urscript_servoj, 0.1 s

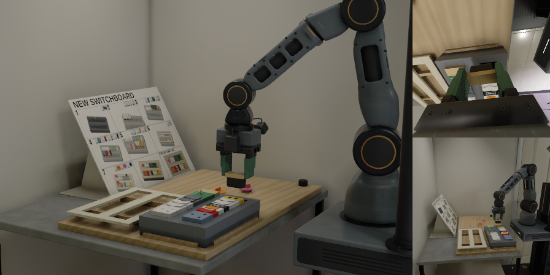R joints -18 2 130 0 48 105, 369 98 125, 0 0 -100, -100 -5 0, 48. Torso joints 496. Base. Camera -374 1537 504, 49 -85 -18, -86 -50 1
servoj([-0.3064, 0.0422, 2.2632, -0.0024, 0.8329, 1.8264])
rq_move(125)
set_torso([0.496])
set_base([0.000, 0.000, 0.0000])

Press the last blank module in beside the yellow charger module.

servoj([-0.3569, 0.0304, 2.2989, 0.0086, 0.8090, 1.9131])
rq_move(153)
set_base([0.000, 0.000, 0.0002])
